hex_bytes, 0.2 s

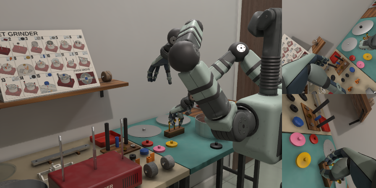R 170 460 1301, 8 97 23, -85 -6 52, 21, tips 13 22 104, 20 56 105, 6 56 105, -8 34 55. L 80 204 1112, 0 100 0, 64 0 -77, 81, tips 13 10 103, 18 -89 104, 3 -89 105, -11 -90 102. Base. Camera 573, -1 23 97, 100 2 0

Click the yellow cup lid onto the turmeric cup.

91A8878AC8107E988FBC68008008008008008008008008008008008007FC802800800800800000800800800800800800800800800800800800800800800
